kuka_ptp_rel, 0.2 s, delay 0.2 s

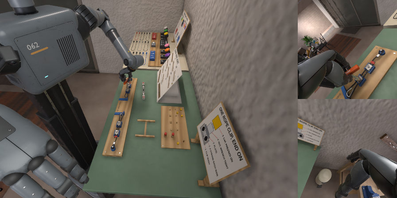R joints 26 50 8 138 55 -115 40, 477 -283 532, 0 0 -100, 100 0 0, 96, tips 17 -13 122, 29 106 123, 6 107 125, -18 107 121. L joints -54 66 1 130 64 -93 -153, 98 434 133, 0 0 -100, 99 14 0, 12, tips 17 -31 123, 25 -60 124, 6 -60 124, -13 -42 57. Torso joints 864. Base. Camera 671 -299 794, -34 65 -68, 88 47 2

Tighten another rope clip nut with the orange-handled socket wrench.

R: PTP_REL {A1 -0.04, A2 -0.01, A3 0.05, A4 0.01, A5 0.01, A6 0.00, A7 -0.03}
L: PTP_REL {A1 -0.01, A2 0.01, A3 0.06, A4 0.02, A5 0.04, A6 -0.03, A7 0.00}
L: GRIP(23.5)
L: SET_thumb({thumb_x 0.0, thumb_y 4.1, thumb_z 0.0})
L: SET_index({index_x 1.1, index_y -4.5, index_z 0.0})
L: SET_middle({middle_x 0.0, middle_y -4.2, middle_z 0.1})
L: SET_ring({ring_x -0.2, ring_y 0.2, ring_z 2.5})
